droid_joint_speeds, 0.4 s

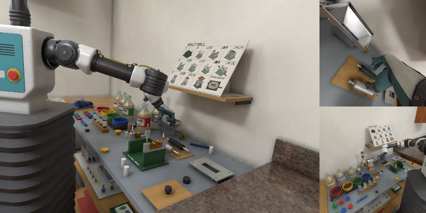R joints -8 77 92 -141 79 -120, 340 -582 107, -27 -12 -96, 54 -84 -5, 44, tips 15 17 125, 24 76 126, 7 76 125, -10 40 66, -22 39 59. Torso joints 417. Base. Camera -764 -565 471, 98 3 -22, 5 -100 8

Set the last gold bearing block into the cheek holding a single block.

[0.13, -0.32, -0.86, 0.56, -1.14, -0.39, 0.54, 0.000, 0.000, 0.000, 0.000, 0.000, 0.000, 0.000, 0.000, 0.000, 0.000, 0.000, 0.000, 0.000, 0.000, 0.000, 0.000, 0.000, 0.000, 0.000]
